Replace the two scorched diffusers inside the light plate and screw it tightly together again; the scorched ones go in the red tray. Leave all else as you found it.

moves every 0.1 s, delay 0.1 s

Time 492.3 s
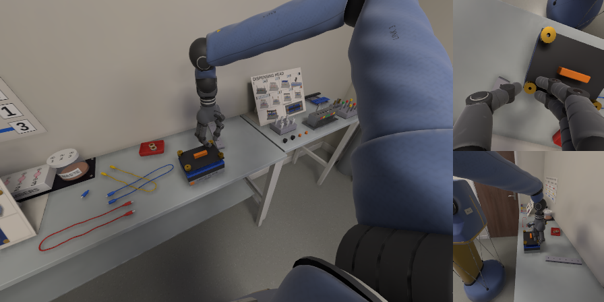C541 R482615403500600500434500425025t500476677i515523678m485523678e583494379

R498498499500453500500e495491497
R499498499500453500500
R498498499501454500500e495492497
R498499499501454500500
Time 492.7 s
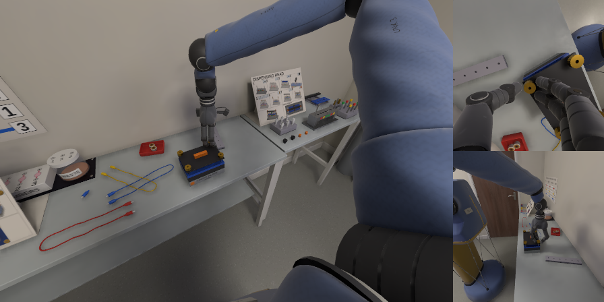C541 R482615404500600500500500400025t500476677i515523678m485523678e580489378

R498498499500453500500e494491496
R499498498500453500500
R499498498500453500500e494491496
R499498498500453500500
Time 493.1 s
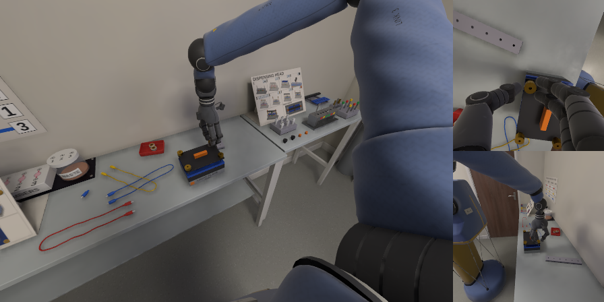C541 R481615403500600500566500425025t500476677i515523678m485523678e578484376

R499499498500453500500e493490496
R499499497500452500500
R499498497500451500500
R500499497500451500500e493490494
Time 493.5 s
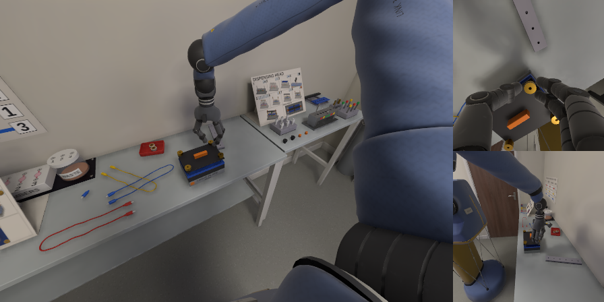C541 R481616403500600500599500490025t500476677i515523678m485523678e575479373

R500499498500452500500
R499497498500452500500
R500498498500451500500e492489494
R500499498500451500500
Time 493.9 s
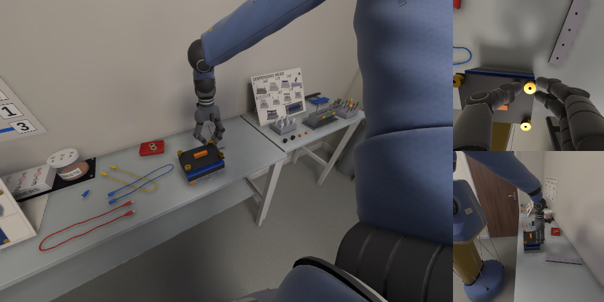C541 R481615403500600500580500560025t500476677i515523678m485523678e571474370

R500498498500451500500
R501498498500451500500e491489493
R501498498500456500500
R500498498500475500500
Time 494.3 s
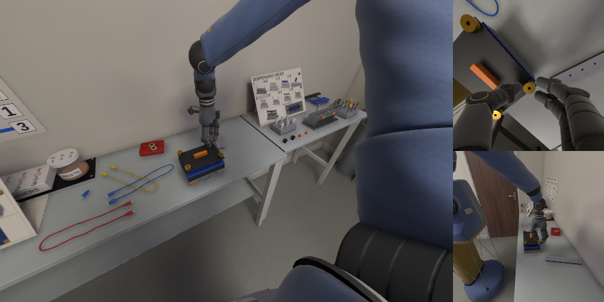C541 R482615402500600500517500599025t500476677i515523678m485523678e567468367

R500499499500492500500
hold
hold
R499499498500502500500t500505500i500495500m500494500
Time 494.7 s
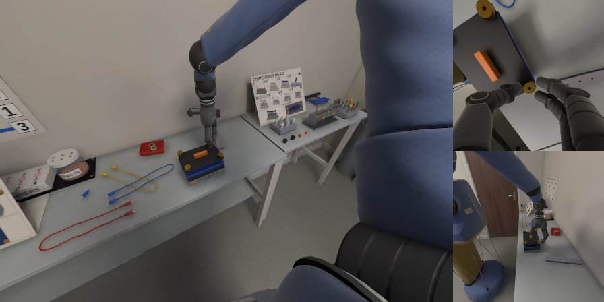C541 R482615402500600500502500600025t500476677i515523678m485523678e566466366

R499500498e505510507
R499500498500502500500t500505500i500495500m500494500e508514510
R500500499500503500500t500505500i500495500m500499500e508514509
R499499499500503500500t500500499i500495500m500499499e507513508
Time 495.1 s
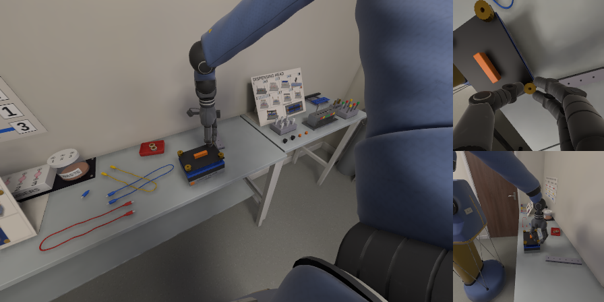C541 R482616402500600500506500600016t500480677i515519678m485519679e568469368

R499499499500505500500t500501500i500499500m500498499e509516510
R498500499500522500500t500508497i500496498m500492497e520536521
R498500499500540500500t500515495i500491496m500487496e524544524
R500499499500547500500t500519492i500488495m500483494
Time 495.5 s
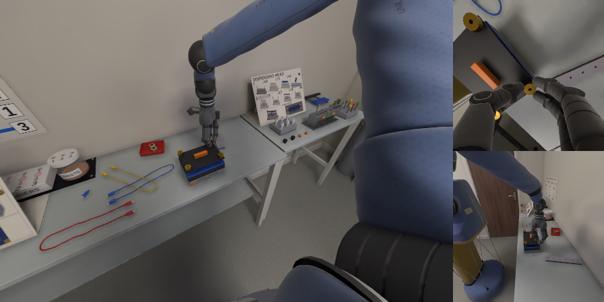C541 R481616402500600499530501595014t500481677i515517678m485519679e574478373

R499499499501548499500
R498499499500549499500
R499499499500549500500
R499499499501548500500e505512505
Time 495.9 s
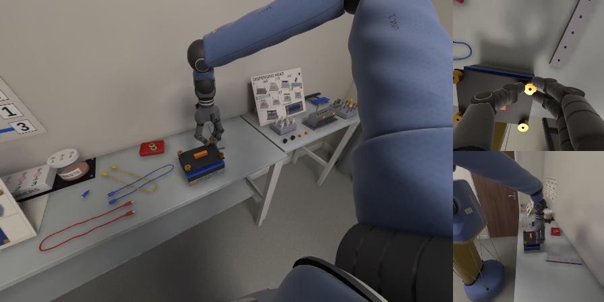C541 R481616403500600499587500550012t500482676i515516677m485517678e579487377

R499499499501548500500
R500499499500548500500
R500499499500548500500e504512505
R500499499500548500500
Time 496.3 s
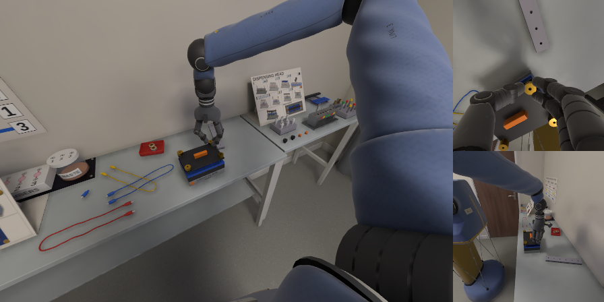C541 R481616403500600500598500478012t500482676i515516677m485517678e581493379

R500499499500548500500e504511504
R500499499500547500500
R500499498500546500500
R500499498500546500500e503510504
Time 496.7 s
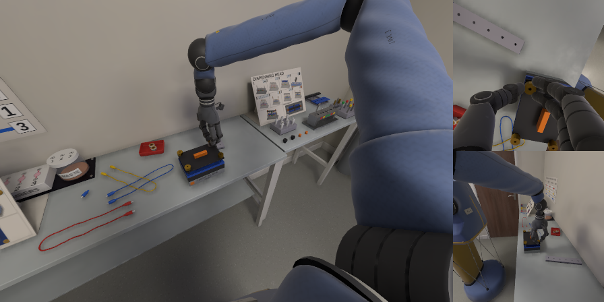C541 R481616404500600500558500418012t500482676i515516677m485517678e582496381

R500499498501546500500
R499499498501546500500
R499499498500546500500e503512504
R499499498500546500500
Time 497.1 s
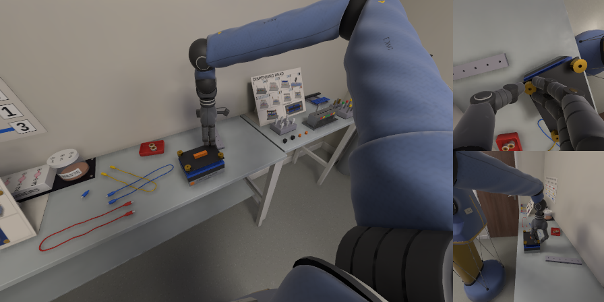C541 R482616404500600500490500400012t500482676i515516677m485517678e584501382

R499499498500546500500e502507502
R499498498500541500500e498493498
R499498498500534500500e497491497
R499499498500531500500
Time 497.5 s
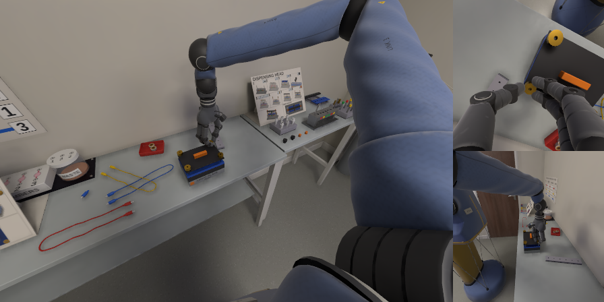C541 R482616403500600500436500423012t500482676i515515677m485517678e584501382

R499499498500530500500e501504501
R498499498501530500500e497492498
R498498498501530500500e497490497
R498498498500530500500
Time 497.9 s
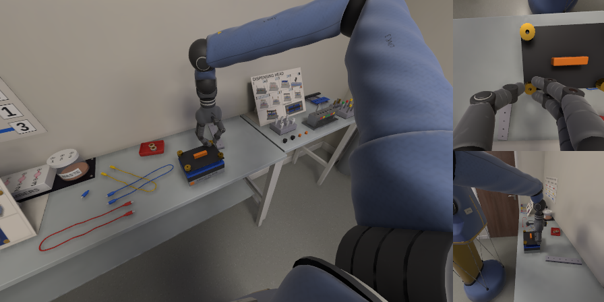C541 R482616403500600500408500460012t500482676i515515677m485517678e584499382

R499498499500530500500
R499498499500531500500i500493497m500484494e502506502
R499499499500530500500
R499498499500523500500
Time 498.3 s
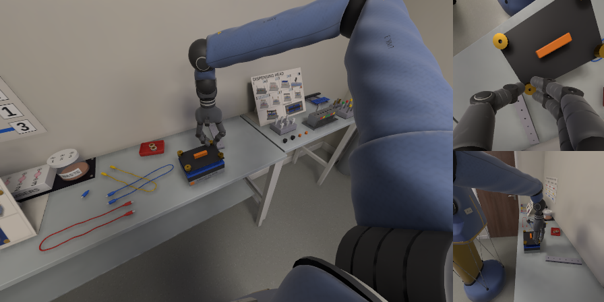C541 R482616402500600500401500511011t500482676i515513677m485518678e584500382

R499498500501515500500
R500499499500500500500
hold
hold
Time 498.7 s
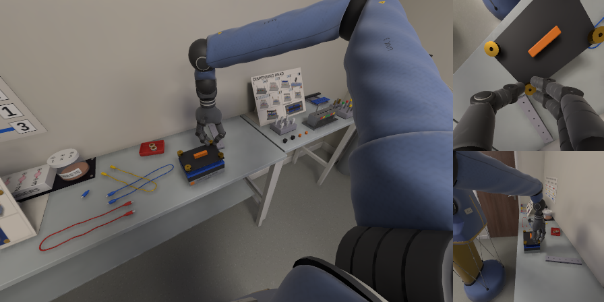C541 R483616402500600500403500524011t500482676i515513677m485518679e585501383

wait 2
Rt500516493i500494498
Rt500508497i500497499m500492497
R500498499t500499500i500501500m500500501
Rt500498500i500502500m500501500
Rt500497500i500503500m500502500
Rt500496500i500504500m500503499
Rt500492500i500510500m500507499
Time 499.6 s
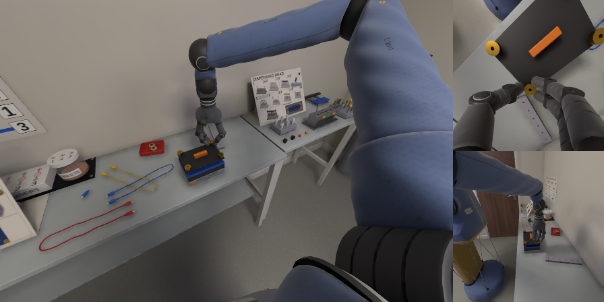C541 R483616402500600500403500524016t500480676i515515677m485521679e585501382

Ri500511501m500507499
R499498499501500500500i500511501m500504500
Ri500504501m500501500
R499499498
